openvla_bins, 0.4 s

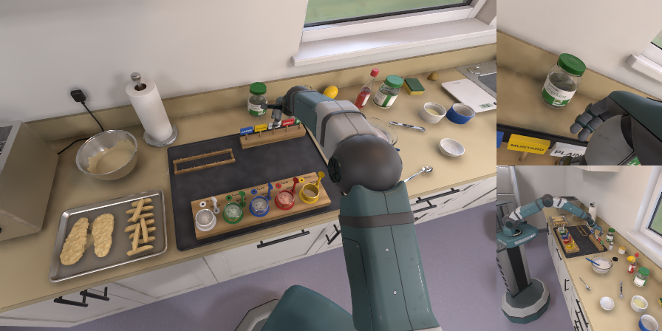R 101 -170 895, -21 54 82, 16 -81 57, 32, tips 15 24 124, 24 70 125, 7 71 125. Base. Head 40 55. Camera 738, 0 -58 -82

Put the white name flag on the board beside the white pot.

128 133 135 128 128 128 86 128 128 128 128 128 128 128 128 128 128 128 128 128 128
